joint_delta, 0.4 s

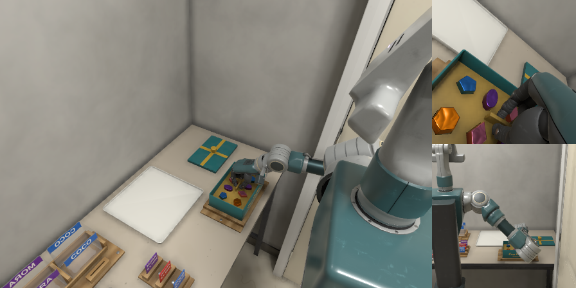R joints -42 40 27 120 38 -45 13, 344 -402 871, 9 -2 -100, 99 -13 9, 0, tips 15 36 124, 16 57 126, 7 45 63, -10 43 56, -22 42 51. Torso joints 787. Base. Camera 170 287 1628, 29 -72 -63, -92 -40 4

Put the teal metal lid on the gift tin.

R498511524517512474513522t500485500i498516500m500498506r500498505l501498506 B500500500
